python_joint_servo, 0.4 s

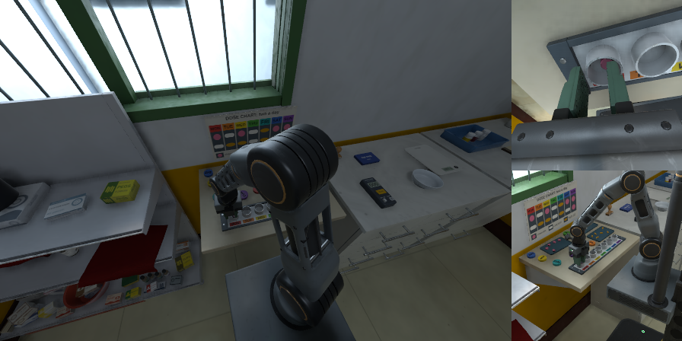R joints -23 14 129 -1 37 31, 377 130 42, 0 -1 -100, -13 -99 1, 25. Torso joints 480. Base. Camera 16 142 649, 66 -21 -72, -30 -95 0
arm.servo_j([-0.394, 0.252, 2.247, -0.014, 0.647, 0.532])
arm.gripper.move(0.025)
torso.move(0.480)
base.move(0.000, 0.000, 0.000)

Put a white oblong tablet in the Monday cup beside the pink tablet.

arm.servo_j([-0.377, 0.227, 2.236, -0.013, 0.684, 0.510])
arm.gripper.move(0.018)
